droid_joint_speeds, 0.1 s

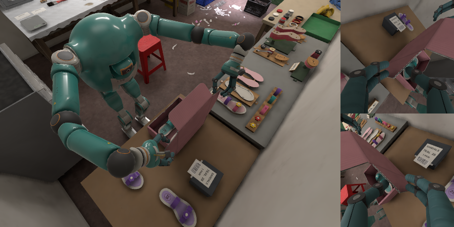R joints 100 55 -45 51 -69 89 -114, 669 -184 1029, 10 66 -74, 73 -55 -40, 35, tips 0 -26 146, 12 25 147, -12 25 147. L joints 94 53 -30 59 -80 93 -105, 658 188 1031, 12 -65 -75, -69 -60 41, 35, tips 0 27 146, 12 -25 146, -12 -25 147. Torso joints 409. Base. Camera 803 -327 1627, -34 38 -86, 73 68 1

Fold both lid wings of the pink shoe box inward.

[-0.27, 0.38, -0.08, 0.96, -0.05, -0.65, 1.38, 0.72, 0.000, 0.000, 0.000, 0.000, 0.000, 0.000, 0.000, 0.000, 0.000, -0.22, 0.15, -0.04, 0.65, -0.13, -0.35, 1.26, 0.73, 0.000, 0.000, 0.000, 0.000, 0.000, 0.000, 0.000, 0.000, 0.000, 0.000, 0.000, 0.000, 0.00]
